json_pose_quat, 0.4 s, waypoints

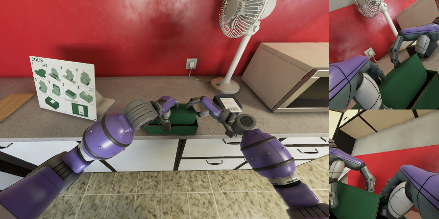R 494 -112 1015, 30 78 -56, 61 29 74, 4, tips 11 32 124, 21 51 123, 4 52 123, -12 50 121. L 473 -34 1005, 26 -24 -93, -83 43 -35, 64, tips 15 -5 124, 21 -84 125, 4 -84 125, -12 -79 122. Base. Head 0 46. Camera 133 0 1386, 69 0 -72, 0 -100 0
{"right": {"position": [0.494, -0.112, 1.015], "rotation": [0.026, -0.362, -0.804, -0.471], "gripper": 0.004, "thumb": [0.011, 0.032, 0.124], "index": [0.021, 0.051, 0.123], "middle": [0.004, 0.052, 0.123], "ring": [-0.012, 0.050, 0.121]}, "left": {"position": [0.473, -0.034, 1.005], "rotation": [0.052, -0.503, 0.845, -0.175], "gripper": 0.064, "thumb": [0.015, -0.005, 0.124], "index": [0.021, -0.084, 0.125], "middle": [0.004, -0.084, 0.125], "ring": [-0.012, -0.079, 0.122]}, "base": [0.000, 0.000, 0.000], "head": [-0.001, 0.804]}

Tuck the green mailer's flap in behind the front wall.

{"right": {"position": [0.490, -0.110, 1.007], "rotation": [0.020, -0.353, -0.805, -0.475], "gripper": 0.000, "thumb": [0.019, 0.058, 0.114], "index": [0.020, 0.047, 0.122], "middle": [0.005, 0.040, 0.116], "ring": [-0.011, 0.048, 0.120]}, "left": {"position": [0.470, -0.034, 1.001], "rotation": [0.049, -0.503, 0.846, -0.171], "gripper": 0.048, "thumb": [0.014, -0.013, 0.124], "index": [0.022, -0.082, 0.126], "middle": [0.004, -0.081, 0.125]}}
